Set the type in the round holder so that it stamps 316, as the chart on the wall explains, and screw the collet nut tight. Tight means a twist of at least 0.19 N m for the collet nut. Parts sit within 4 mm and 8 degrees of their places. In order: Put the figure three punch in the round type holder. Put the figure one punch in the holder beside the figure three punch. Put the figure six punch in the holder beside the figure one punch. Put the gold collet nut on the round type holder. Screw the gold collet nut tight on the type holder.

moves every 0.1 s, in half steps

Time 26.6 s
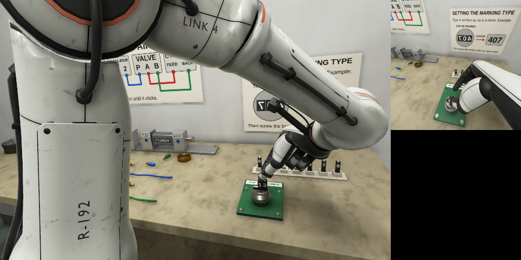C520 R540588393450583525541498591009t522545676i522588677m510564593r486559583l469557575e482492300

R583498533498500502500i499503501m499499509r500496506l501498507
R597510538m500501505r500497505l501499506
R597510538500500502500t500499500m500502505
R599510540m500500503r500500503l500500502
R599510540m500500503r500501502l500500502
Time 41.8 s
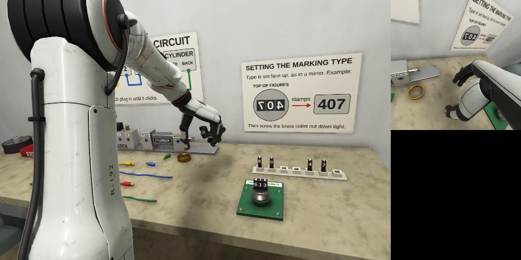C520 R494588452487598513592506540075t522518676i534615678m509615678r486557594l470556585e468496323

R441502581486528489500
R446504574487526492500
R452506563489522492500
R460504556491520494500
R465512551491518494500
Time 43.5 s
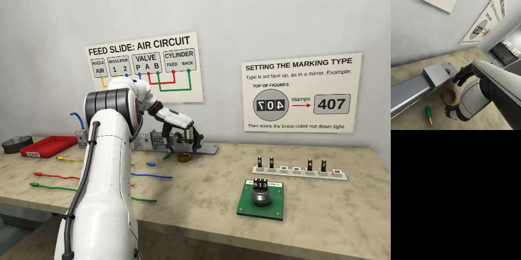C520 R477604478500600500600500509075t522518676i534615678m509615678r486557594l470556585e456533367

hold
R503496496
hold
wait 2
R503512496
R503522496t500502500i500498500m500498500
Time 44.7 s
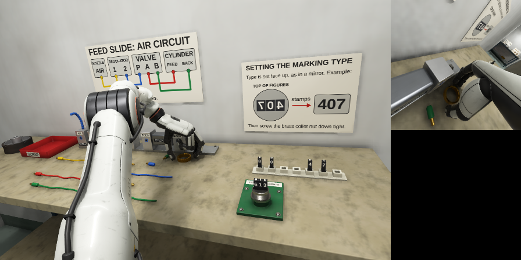C520 R477611477500600500600500510072t522520676i534613678m509613678r485557594l470556585e457533367

Rr501500500
hold
Rt500503500i500497500m500497500
Rt500505500i500495500m500495500
Ri500495500m500495500
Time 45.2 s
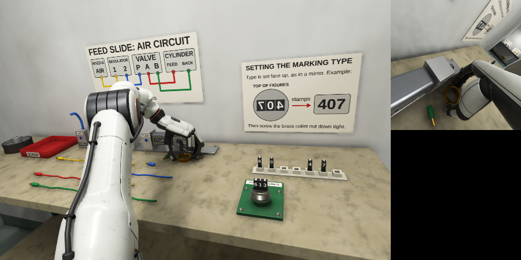C520 R477612477500600500600500509065t522523676i534609678m509609678r486557594l470556585e457533367

Rt500504500i500495500m500495500
Rt500504500i500495500m500495500
Ri500495500m500495500
Rt500499500i500495500m500495500
Ri500495500m500495500
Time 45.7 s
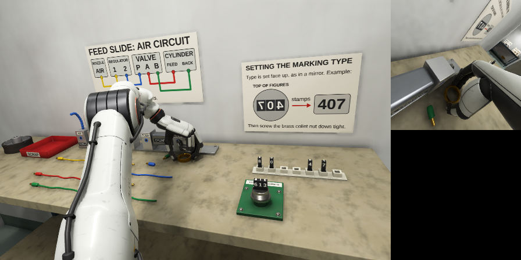C520 R477611477500600500600500509055t522525676i534602678m509602678r486557594l470556585e457533367

Ri500499500m500495500
R500494498i500501500m500495500
R500482498t500505500i500498500m500499500
R501466496t500514498i499493499m500496498r499500497l500500497
R501444496t501522497i499489498m500493497r500500496l500500496
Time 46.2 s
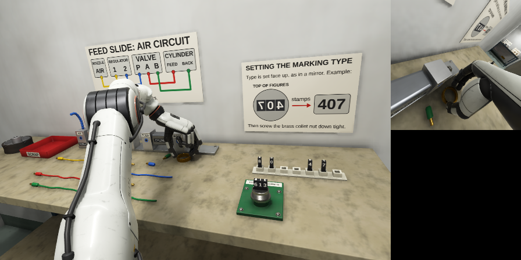C520 R477607477500600500600500509043t522533676i533597678m509596677r486557592l470556583e457532367

R503428496t501522496i499488498m500489497r500500496l501500496
R508424489t501516497i500490498m500491498r500500496l501501496
R514428480500498500500t499492503i501502502m500501503r500500504l500500504
R521442471500486500500t499492504i501502502m500501503
R527460462500474500500t499494503i501501502m500500502
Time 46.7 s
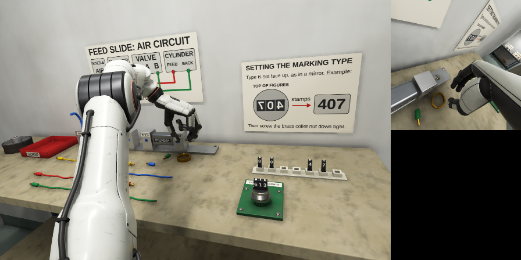C520 R480589473501600500599499517028t522540676i534590678m509590678r486557594l470556584e458524361

R535480451500468500500t500503500i500496500m500496500
R540490444500466500500t500506500i500495500m500496500
R543494439500466500500i500495500m500496500
R544496435500464500500i500495500m500496500
R544496435500464500500t500504500i500495500m500496500
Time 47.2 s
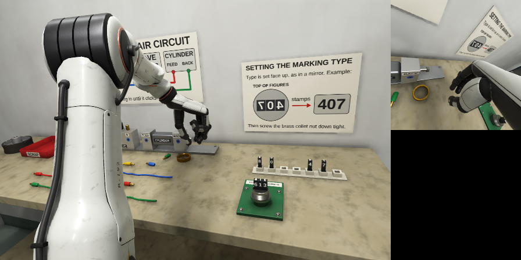C520 R491588458501600500588500548015t522546677i534583678m509583678r486557594l470556585e465503338

R544498435500464500500t500504500i500495500m500496500
R544496435500466500500t500504500i500495500m500495500
R546496435500466500500t499504500i500494500m500495500
R546496435502466500500t499504500i500494500m500495500
R546498437500466500500t500504500m500495500
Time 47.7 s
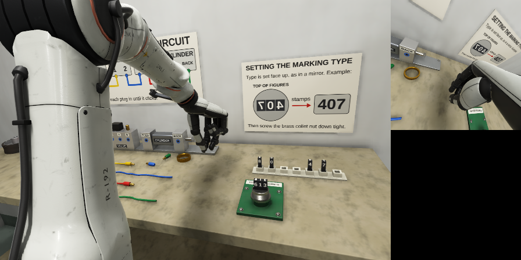C520 R503588440501600500567499574001t521553677i534574678m509576678r486557594l470556585e469493316

R546496437500464500500t500505500
R544496437500464500500t500505500
R541498440500468500500t500505500
R538498446500472500500t501506498i499497499m500497499r500500499l500500499
R538498448500470500500t501514495i498493497m499493497r500500496l501500496
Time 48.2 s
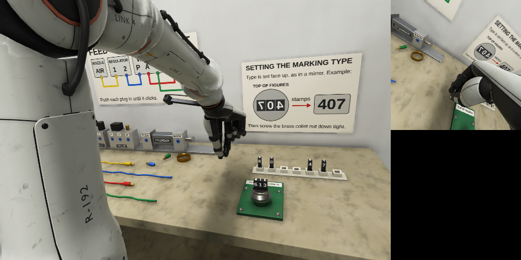C520 R514587425501600501540499591000t522559676i534573678m509573678r486557594l470556584e470490301

R536498447498470500500t502520492i497490496m499490495
R538498448498472502500t502520492i497490496m499490495r500500496l501501496
R538498448500470502500r500500496l501501496
R538500446500470500500r500500496
R539500442498468500500r499501496l500501497
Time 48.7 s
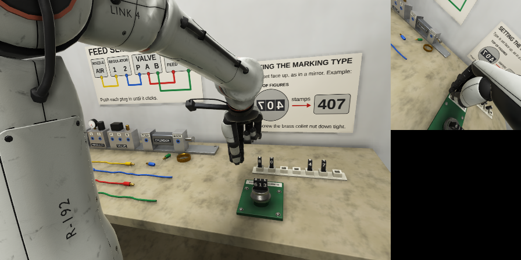C520 R523587412501600501516499599000t521561675i533572678m508571677r487557587l470557578e469490296

R541500438498464502500r499501496l500501497
R540500444498466502500r499501496l500501497
R535500451498472502500r500501496l500501497
R530504457498480502500l500501497
R527506462498490500500r500502498l500501498
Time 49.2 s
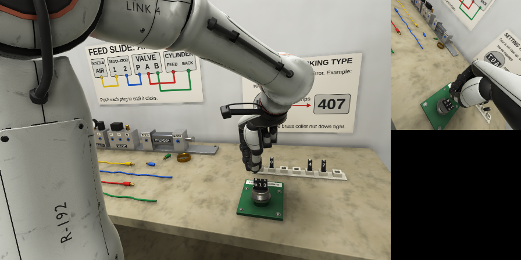C520 R532587398501600502489498599000t521561675i533572678m508571677r486558581l469559573e471490296

R522510469496496499500r500502498
R514508476r499502499
R509504485r499502499
hold
R500500498
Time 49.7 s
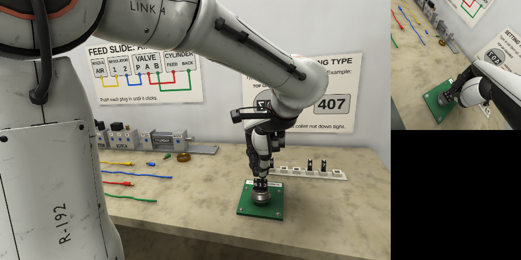C520 R536589393501600501487500599000t521561675i533572678m508571677r485561580l469559572e472490296

hold
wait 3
R498500500
R498500502
hold
hold
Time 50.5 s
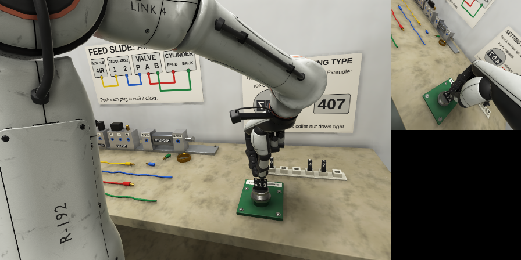C520 R536589393501600500487500599000t521561675i533572678m508571677r485561580l469559572e472490296

hold
R490494510t502516494i499493497m500494497
R480488523t501497499i501508500m501511500r500498503l501498503
R471482538t501475502i504533503m501530502r500498505l501498504
R465480547502502500500t500460502i501543502m501537503r500497511l501498508
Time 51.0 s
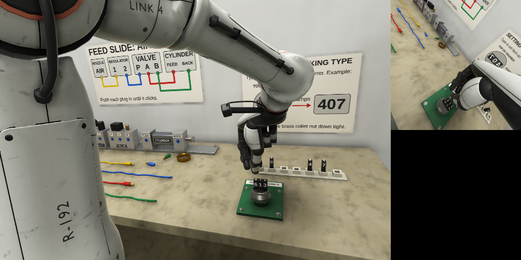C520 R531587399501600500488500599023t522547676i536592680m510591678r486559584l469557576e472490297

R463486550502514500500t499462502i499525500m499525501r500499507l500498506
R460494552502526500500i498514498m499517499l500499503
R458500555502534500500t500492499r500500503l500500502
R457500557502536500500i500505499l501500502
R458500555502534498500r500500503l501500502
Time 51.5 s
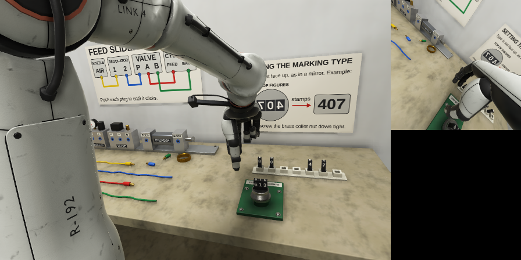C520 R521586414500600499514501599076t521518677i534615678m509615678r486558592l469556582e470490297

R460498552502532498500r500500502l501500502
R462498552502532498500l501500502
R465500551502530498500
R463502548502530498500
R463500548502530498500
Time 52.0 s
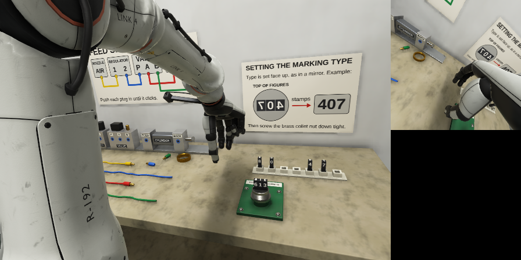C520 R511586428501600499542500591076t522518676i534615678m509615678r486558594l470556584e470490302

R463500550502530498500
R460500554502532500500
R457502557502536500500
R457502561502538498500
R457502559502536498500
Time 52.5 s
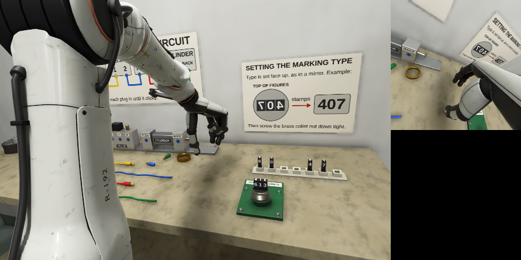C520 R500587444501600501569499572076t522518676i534615678m509615678r486558594l470556584e469493316

R455502559500536500500
R457502559500536500500
R457502559500536500500
R457502559500536500500
R457502557500534500500
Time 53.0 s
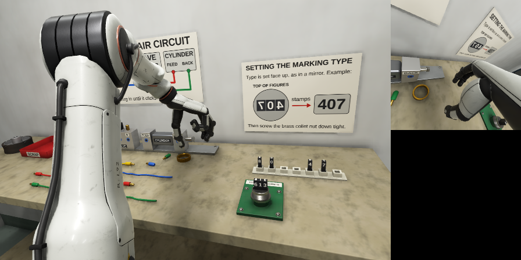C520 R489587461501600500590499544076t522518676i534615678m509615678r486558594l470556584e465503337

R457504559500536500500
R460506556500536500500
R465512549500534500500
R468520543500530500500
R476534534500522500500
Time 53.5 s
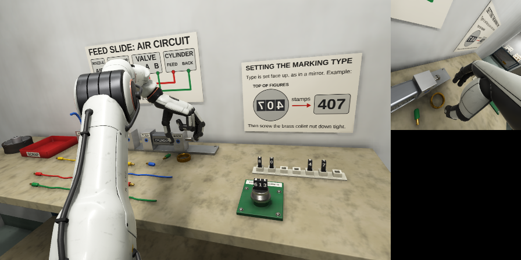C520 R479591475502600500599498513076t522518676i534615678m509615678r486558594l470556584e458523360

R481550525500512502500
R492560513500504502500
R497554506
R500538500
R502516498
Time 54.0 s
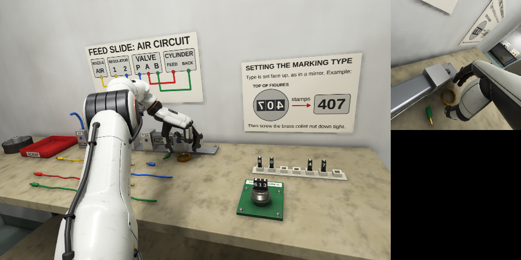C520 R476604478502600500600499509076t522518676i534615678m509615678r486558594l470556584e456533367

hold
hold
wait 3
R503498496
hold
hold
